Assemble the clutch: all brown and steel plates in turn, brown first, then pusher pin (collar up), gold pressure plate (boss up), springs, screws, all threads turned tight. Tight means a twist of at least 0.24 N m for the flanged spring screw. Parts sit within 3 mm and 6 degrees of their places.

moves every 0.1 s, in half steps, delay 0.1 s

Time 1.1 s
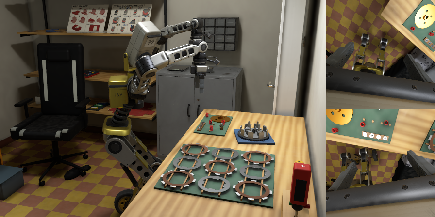C517 R545603661500600499509499400110e481567634 L548581750500600500509500400110e493549791

hold
R500496500 L500496500
R500486500e500486500 L500486500e500486500
R500474500e500472500 L500474500e500472500
R500462500e500462500 L500462500e500460500
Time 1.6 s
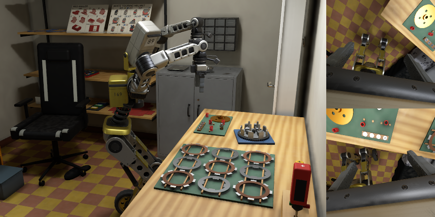C517 R545601661500600499509499400110e481566634 L548579750500600500509500400110e493548791

R500454500e501456503 L500452500e501460498
R500446500e501452503 L500446500e503460495
R500452500e501456503 L500452500e502460497
R500458500e500458500 L500458500e500460500
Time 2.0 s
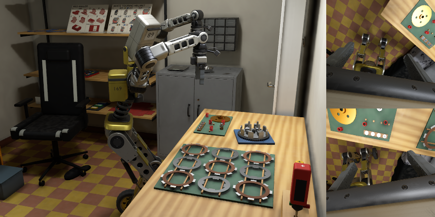C517 R545591661500600499509499400110e481557634 L548568750500600500509500400110e494539790

R500460500e500460500 L500460500e500460500
R500460500e500460500 L500462500e499458502
R500460500e500460500 L500462500e499458502
R500460500e500460500 L500460500e500458500
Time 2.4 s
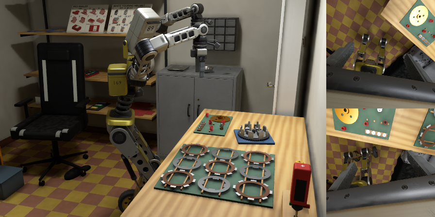C517 R545582661500600499509499400110e481548634 L548560750500600500509500400110e494531790

R500460500e500460500 L500458500e500458500
R500462500e500460500 L500460500e500458500
R500462500e500460500 L500460500e500458500
R500458500e500460500 L500460500e500458500
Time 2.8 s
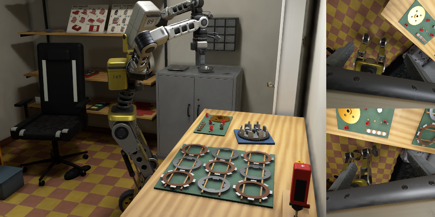C517 R545574661500600499509499400110e481540634 L548551750500600500509500400110e494522790

R500458500e500458500 L500460500e500458500
R500464500e499460497 L500462500e499458502
R500472500e499464495 L500470500e497456505
R500484500e500478496 L500484500e497470505
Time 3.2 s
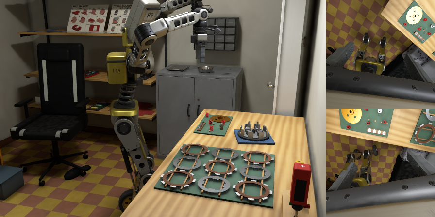C517 R545565661500600499509499400110e481531634 L548543750500600500509500400110e494513790

hold
hold
hold
hold
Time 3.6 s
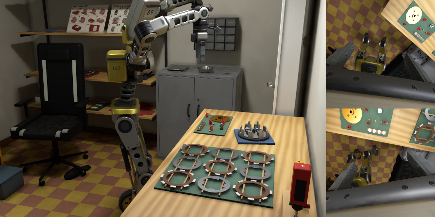C517 R545564661500600499509499400110e481528634 L548542750500600500509500400110e493509791

hold
hold
R499500495500506500500
R494504487498516499500
R487508479497526498500e477498496
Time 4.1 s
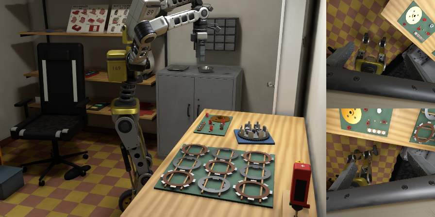C517 R544564660500600499505499400110e480528634 L548542750500600500509500400110e493509791

R479512472494534499500e468496496
R473516466492544498500e463500493
R470522460493554496500e458506490
R465528457496560495500e453510489
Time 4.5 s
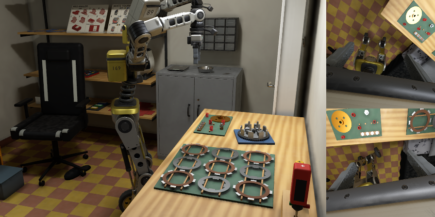C517 R540567654501600494477495403110e474528632 L548542750500600500509500400110e493509791

R460532457498564496500e450514487
R458538460498566496500e450516487
R456542464499568497500e450520487
R458546469502568497500e451526488
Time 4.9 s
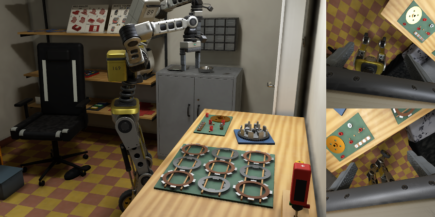C517 R531575645501600492435494424110e464531629 L548542750500600500509500400110e493509791

R458550476504566498500e454530488
R461552484504560498500e458530490
R466550492505556499500e462532490
R469546498505550499500e468532491
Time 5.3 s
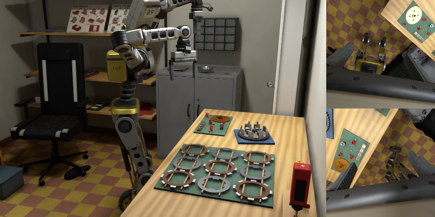C517 R523586640501600494408498462110e454538627 L548542750500600500509500400110e493509791

R473540503507542500500e474530492
R478534506506534501500e481524494
R485528505504528500500e487520495
R491520504503518499500e490514497
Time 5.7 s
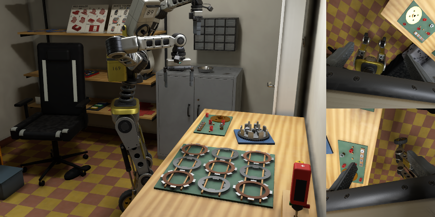C517 R517594641500600499400500491110e448544625 L548542750500600500509500400110e493509791

R495510504502510501500e497508498
Re501504498
hold
hold
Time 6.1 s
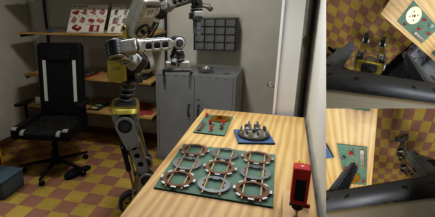C517 R516596641500600500400500498110e447546624 L548542750500600500509500400110e493509791

hold
B500500498
B500500493
B500500486
B500500478
R498500499 L499500497 B500500471
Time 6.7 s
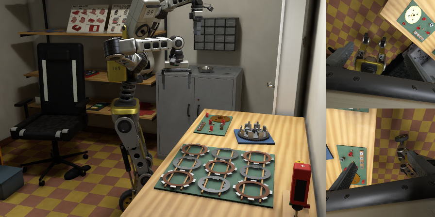C517 R514596640500600500400500500110e444546624 L548542748500600500507500400110e494509790

B500500464
R498500499 B500500457
B500500451
B500500445
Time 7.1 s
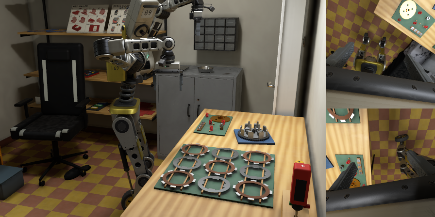C517 R503596634500600500400500510110e431546625 L548542737500600500496500400110e498509785

R498500499 B500500440
B500500435
B500500430
B500500426
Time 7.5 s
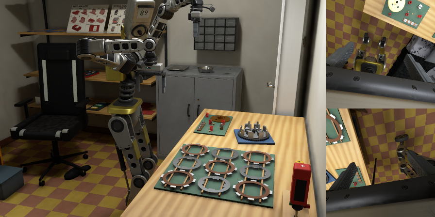C517 R482596625500600500404500527110e410546630 L545542720500600500479500402110e505509775

B500500423
L499500497 B500500420
B500500418
B500500416
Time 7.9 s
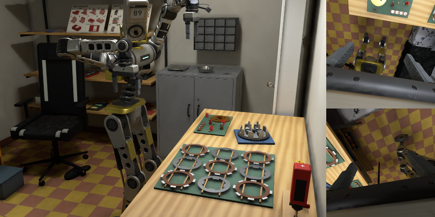C517 R454596621500600500412500548110e385546642 L536542698500600500457500410110e510509761

B500500415
B500500414
B500500414
B500500415
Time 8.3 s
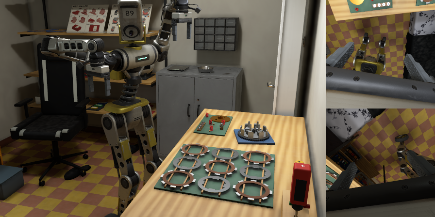C517 R422596623500600500427500569110e361546661 L521542677500600500436500423110e511510745

B500500417
B500500420
B500500422
L502500501 B500500425
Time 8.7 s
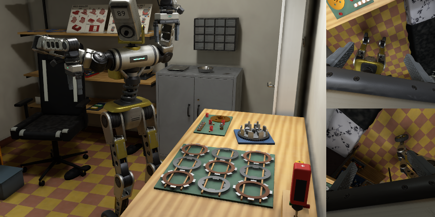C517 R392596633500600500447500585110e342546685 L502542661500600500419500441110e509510729

B500500429
B500500434
B500500439
B500500444
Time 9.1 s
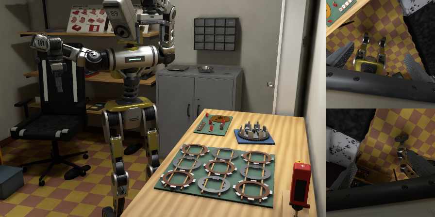C517 R370596648500600500466500594110e332546709 L483542651500600500408500460110e504510717

B500500450
B500500456
R501500498 B500500463
L502500501 B500500469
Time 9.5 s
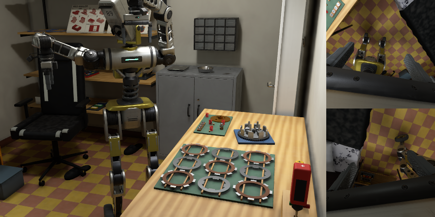C517 R356596661500600500481500598110e328546727 L468542647500600500403500475110e499510708

B500500476
B500500484
R503500499 L503500499 B500500491
B502500498
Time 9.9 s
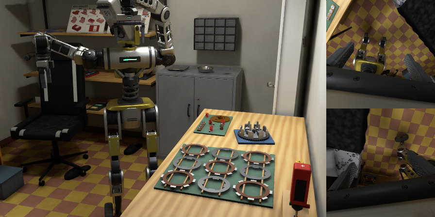C517 R350596668500600500488500599110e326546736 L461542646500600500402500482110e497509705

B509500503
B519500507
B530500510
B540500513
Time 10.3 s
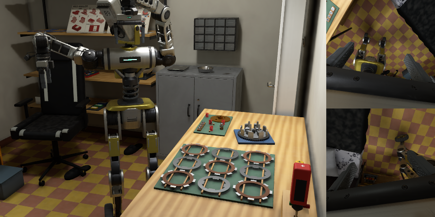C517 R351596664500600500488500599110e327546731 L462542643500600500402500481110e498509701

B549501515
B556501517
B561501520
L501500498 B565501522
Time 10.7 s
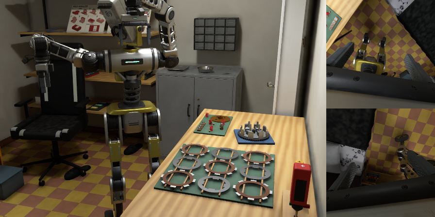C517 R358596640500600500483500599110e332546707 L471542624500600500403500477110e503509684

B568502522
R501500498 B569502522
B567501522
B564501521
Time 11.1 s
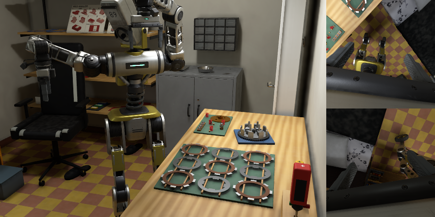C517 R372596606500600500477500597110e341546671 L485542597500600500404500471110e513509660

B559501519
B552501517
B544501514
R498500503 B536500511
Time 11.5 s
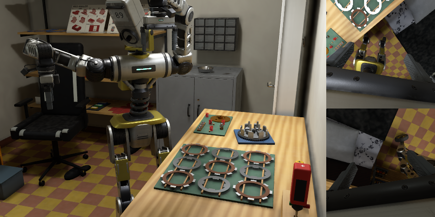C517 R385596576500600501471499596110e350546639 L499542574500600500406500465110e523509639

B526500509
B516500506
hold
hold
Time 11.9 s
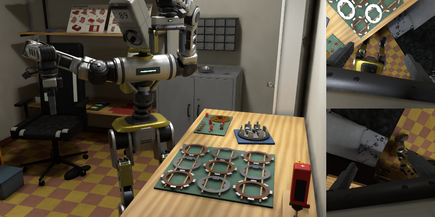C517 R392596563500600501469499595110e356546625 L506542564500600500407500463110e529509629

hold
hold
R501500498
hold
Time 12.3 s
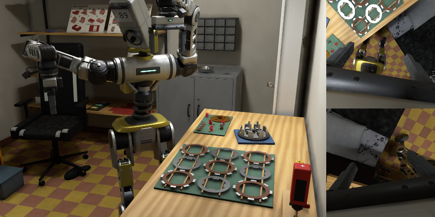C517 R392596563500600500469500595110e355546625 L505542564500600500407500463110e529509629

hold
hold
B500500503
B500500508
B500500516
